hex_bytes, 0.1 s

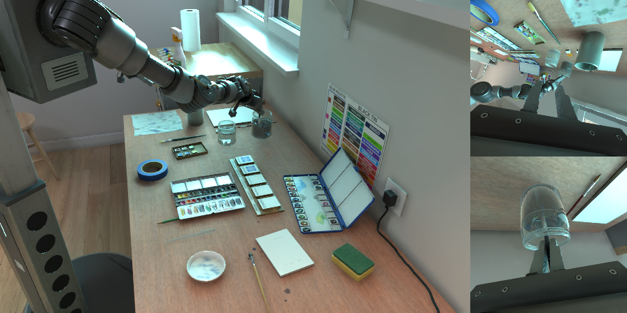R 106 671 1431, 49 72 50, -72 0 70, 6. L -356 564 1504, 79 47 -40, 41 9 91, 26. Base. Camera 786, 0 53 85, 100 0 0

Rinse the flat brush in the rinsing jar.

7CC800837800800800FFF800800800800800800C2B800800800
